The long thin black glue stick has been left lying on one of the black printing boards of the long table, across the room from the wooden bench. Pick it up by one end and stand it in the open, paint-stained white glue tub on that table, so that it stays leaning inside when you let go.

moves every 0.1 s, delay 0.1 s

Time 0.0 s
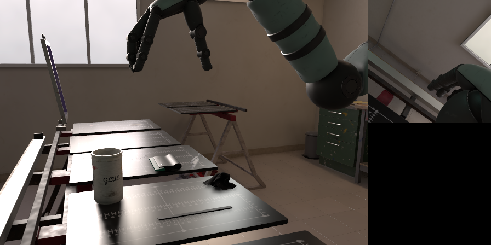C510 R493499376500600500405500468096t515488623i526605624m505606625r484606622l460602603e571509400

hold
Rm500498500
Rm500481499r501490501l500498501
Rm500456485r504458494l505476507
Rm500445462r505437467l511447495
Ri500499500m500460457r503450447l512441467
Rm500484470r501479455l507463454
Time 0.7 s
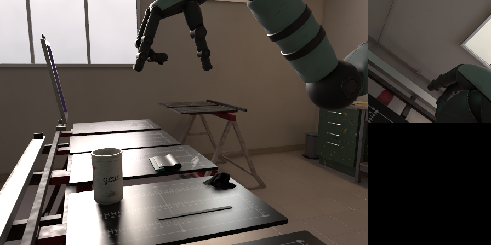C510 R493499376500600500405500468076t515488623i526605624m505552598r489549601l469559605e571509400

Rm500496488l501491467
Ri500501500m500499494r500501493l499502485
Rm500500495l500501494
B495502500
B483508500
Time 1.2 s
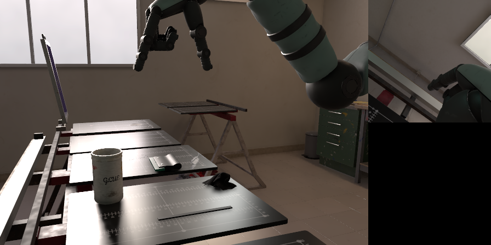C510 R493499376500600500405500468072t515488623i526605624m505544575r489540567l473538561e571509400

Rl500500499 B470515500
B461520500
B460520501
B468516501
B483508500
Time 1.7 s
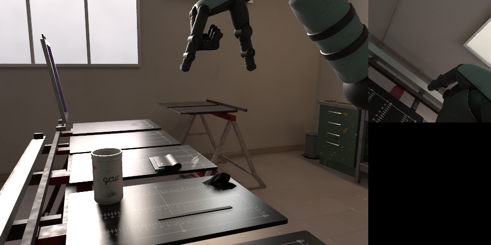C510 R513499373500600500405500468072t515488623i526605625m505544574r489540566l473538559e588509398

hold
hold
hold
hold
hold
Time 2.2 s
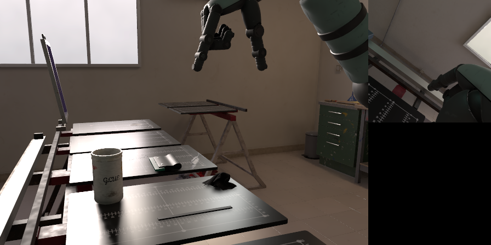C510 R515499373500600500405500468072t515488623i526605625m505544574r489540566l473538559e593509397

R500502501
R499510509498503500500t500504501i500496501
R498520519497506500500t500507501i499493501
R497530528496509500500t500509501i499491501
R495536533495511501500t500510500i499490500
R496540536494511501500t500510498i499490497
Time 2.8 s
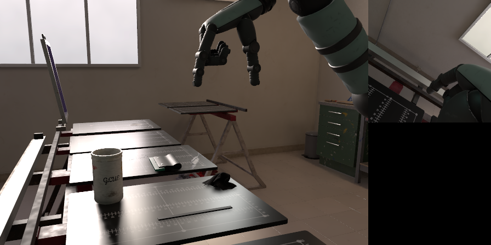C510 R514507380500600496403499476061t515495624i525597626m505544574r489540566l473538559e595516402

R497540536494512500500t500511493i499490493
R497539536495512500500t500510489i499491489
R497539536495512501500t500510486i499491487
R498540536496514501500t500510491i499491491
R499540535496514500500t500510495i499491495
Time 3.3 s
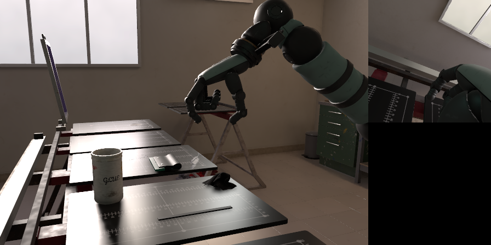C510 R513528400496599485400496499034t515513613i524580614m505544574r489540566l473538559e605530411

R500539536497515500500t500507500i500497500
R501538535498516500500t500507498i499493498m500500499r500500499l500500499e514516508
R503539536498516499500t500499500i500499500m500499500l500499500e510509503
R503536532499516499500t500501500i500496500m500500501l500500501e509508503
R504537533500517499500t500501501m500500501l500500501
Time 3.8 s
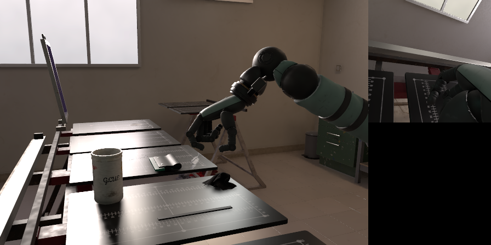C510 R514551420491598480405498531019t515523608i523570609m505543574r489540566l473537559e614540416

R506537534501518498500t501506498i500493497m500500499r500500499l500501499
R507534532502518497500t500499500i500499500m500500499r500500501l500500499
R508531530502518497500t500499500i500502501m500501500
R510530529502518497500t499499501i500503502m500500501r500500501l500500501
R512529528502518497500
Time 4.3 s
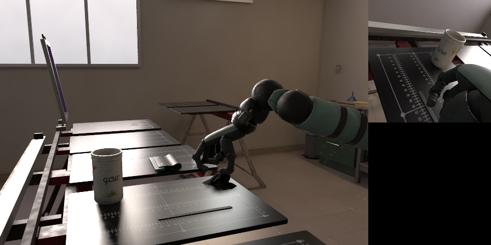C510 R517568437490598484419501558016t516524608i523567609m505544574r489540566l473538559e617542417

R512527527502518497500
R512525526503518496500
R512524526503518496500
R512523526503518496500
R514524527503518496500
